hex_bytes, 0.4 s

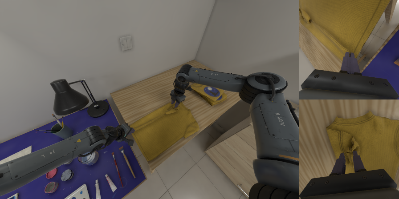R 190 601 460, -1 100 2, 54 2 -84, 26. L -117 639 268, 37 81 46, -58 58 -56, 3. Base. Head -30 50. Camera 671, 0 77 64, 100 0 0

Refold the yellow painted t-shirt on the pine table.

8127BB91C7B08167FFB98800800800800800800F68800800800800800
